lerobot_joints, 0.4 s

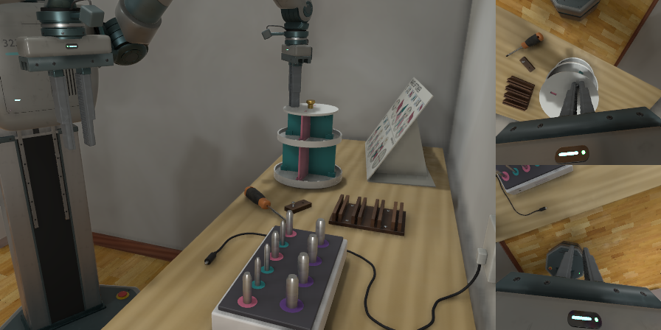R joints 100 24 -84 104 -79 98 -102, 552 -56 272, 0 0 -100, 6 -100 0, 22. L joints 133 9 115 111 52 51 -33, 382 616 231, 0 1 -100, -90 44 1, 7. Torso joints 673. Base. Camera 1252 -256 456, -74 59 -32, 63 78 -1
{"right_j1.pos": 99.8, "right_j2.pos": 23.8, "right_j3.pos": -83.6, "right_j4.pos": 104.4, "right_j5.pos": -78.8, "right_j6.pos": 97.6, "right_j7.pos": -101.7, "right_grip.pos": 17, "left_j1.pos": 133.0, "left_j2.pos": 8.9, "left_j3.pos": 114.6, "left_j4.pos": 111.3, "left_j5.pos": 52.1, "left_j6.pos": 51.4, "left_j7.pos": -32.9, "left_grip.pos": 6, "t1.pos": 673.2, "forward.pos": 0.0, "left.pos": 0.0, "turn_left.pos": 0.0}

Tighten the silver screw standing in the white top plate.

{"right_j1.pos": 99.9, "right_j2.pos": 23.7, "right_j3.pos": -83.5, "right_j4.pos": 104.3, "right_j5.pos": -78.7, "right_j6.pos": 97.7, "right_j7.pos": -101.8, "right_grip.pos": 17, "left_j1.pos": 143.8, "left_j2.pos": 15.2, "left_j3.pos": 123.7, "left_j4.pos": 110.9, "left_j5.pos": 34.5, "left_j6.pos": 41.8, "left_j7.pos": -75.4, "left_grip.pos": 0, "t1.pos": 671.9, "forward.pos": 0.0, "left.pos": -0.1, "turn_left.pos": 0.0}
